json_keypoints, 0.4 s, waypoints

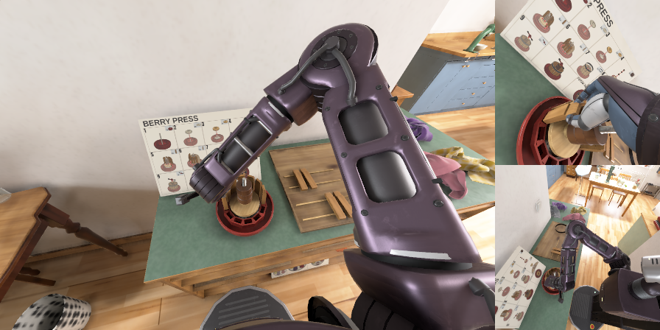R 427 5 954, 2 -13 -99, 100 0 2, 12, tips 13 22 104, 12 56 105, 6 38 53, -8 35 48, -18 35 43. Base. Camera 129 -16 1380, 67 -13 -74, -19 -98 0
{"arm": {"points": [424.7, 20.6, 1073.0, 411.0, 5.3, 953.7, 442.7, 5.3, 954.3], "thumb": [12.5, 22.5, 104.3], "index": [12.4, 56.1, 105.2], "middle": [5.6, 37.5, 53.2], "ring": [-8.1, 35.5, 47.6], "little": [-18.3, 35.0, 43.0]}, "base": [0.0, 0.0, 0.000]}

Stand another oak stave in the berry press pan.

{"arm": {"points": [424.9, 19.6, 1063.8, 417.1, 4.3, 944.6, 437.1, 4.3, 945.0], "thumb": [13.5, 34.7, 100.9], "index": [14.2, 43.8, 102.0], "middle": [5.6, 37.6, 53.1], "ring": [-8.1, 35.6, 47.5], "little": [-18.1, 34.9, 43.5]}, "base": [0.0, -0.5, 0.000]}
